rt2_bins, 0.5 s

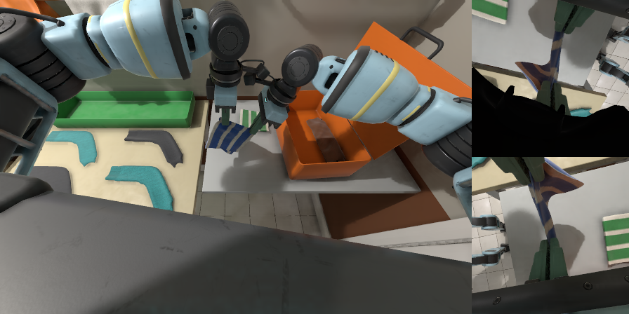R 518 11 944, -7 39 -92, 98 18 0, 2. L 504 94 985, -1 7 -100, -98 -17 0, 3. Base. Head 9 57. Camera 178 11 1307, 53 9 -84, 16 -99 0

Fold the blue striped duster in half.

0 128 124 134 103 124 130 255 128 129 125 82 119 129 255 128 128 128 128 128
